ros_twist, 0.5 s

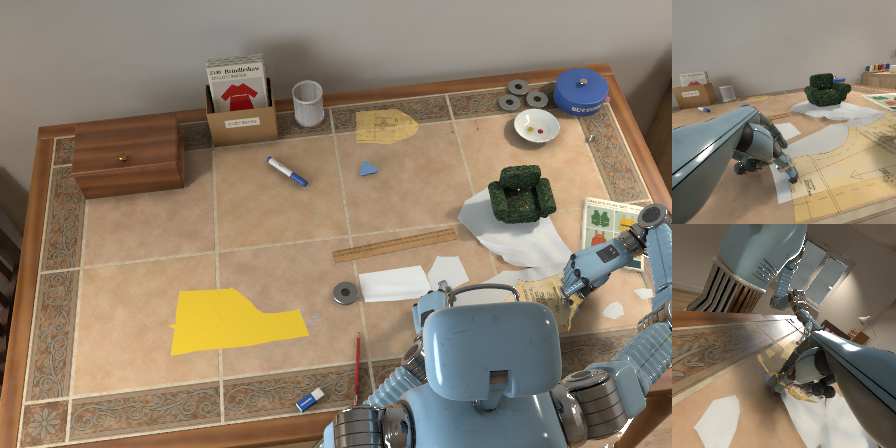R 443 -347 26, -12 12 -98, -24 96 15, 0, tips 17 73 127, 17 103 128, 7 69 82, -9 63 71, -21 61 62. L 455 -69 18, 9 -54 -84, -99 0 -11, 20, tips 17 -58 128, 16 -121 127, 7 -69 82, -9 -63 72, -20 -61 63. Camera -344 242 1575, 57 -4 -82, -12 -99 -4

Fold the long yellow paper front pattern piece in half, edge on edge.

right_twist: {linear: {x: 0.001, y: 0.002, z: 0.004}, angular: {x: 0.00, y: 0.00, z: 0.00}}
right_gripper: {position: 0.000}
right_thumb: {thumb_x: -0.001, thumb_y: -0.009, thumb_z: 0.003}
right_index: {index_x: 0.000, index_y: -0.009, index_z: 0.001}
right_middle: {middle_x: 0.000, middle_y: 0.000, middle_z: 0.000}
right_ring: {ring_x: 0.000, ring_y: 0.000, ring_z: 0.000}
right_little: {little_x: 0.000, little_y: 0.000, little_z: 0.000}
left_twist: {linear: {x: 0.000, y: 0.000, z: 0.000}, angular: {x: 0.00, y: 0.00, z: 0.00}}
left_gripper: {position: 0.019}
left_thumb: {thumb_x: 0.000, thumb_y: 0.000, thumb_z: 0.000}
left_index: {index_x: 0.000, index_y: 0.000, index_z: 0.000}
left_middle: {middle_x: 0.000, middle_y: 0.000, middle_z: 0.000}
left_ring: {ring_x: 0.000, ring_y: 0.000, ring_z: 0.000}
left_little: {little_x: 0.000, little_y: 0.000, little_z: 0.000}
